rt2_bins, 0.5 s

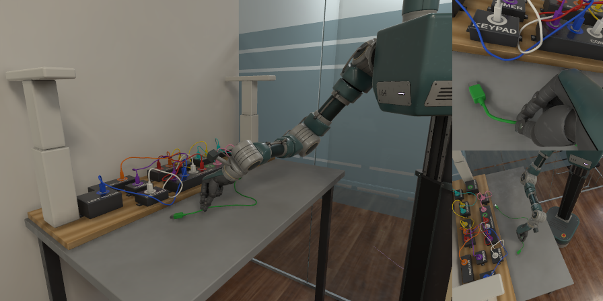R 601 -90 28, 32 18 -93, 51 -86 1, 0, tips 16 41 125, 19 51 126, 6 45 63, -10 43 56, -22 42 51. Base. Camera 557 719 402, -3 -97 -23, -100 3 -1

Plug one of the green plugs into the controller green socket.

0 104 105 122 128 128 185 255 128 128 128 128 128 128 128 128 128 128 128 128 128 128 128 128 128 128
